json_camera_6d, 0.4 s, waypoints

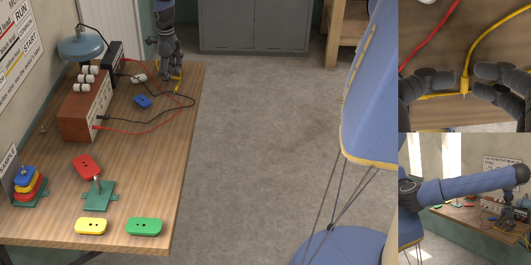R -107 -219 1892, 6 77 64, 31 -62 72, 21, tips 0 -22 158, 15 20 160, -15 21 160. Base. Camera 1057, -4 -77 -64
{"arm": {"position": [-0.107, -0.219, 1.892], "rotation": [-0.948, -0.156, 0.279, 0.314, -0.618, 0.720], "gripper": 0.021, "thumb": [0.000, -0.022, 0.158], "index": [0.015, 0.020, 0.160], "middle": [-0.015, 0.021, 0.160]}, "base": [0.000, 0.000, 0.000]}

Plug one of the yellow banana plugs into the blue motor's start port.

{"arm": {"position": [-0.106, -0.206, 1.902], "rotation": [-0.948, -0.161, 0.275, 0.314, -0.618, 0.721], "gripper": 0.021, "thumb": [0.000, -0.023, 0.158], "index": [0.015, 0.021, 0.160], "middle": [-0.015, 0.021, 0.160]}, "base": [0.000, 0.000, 0.001]}
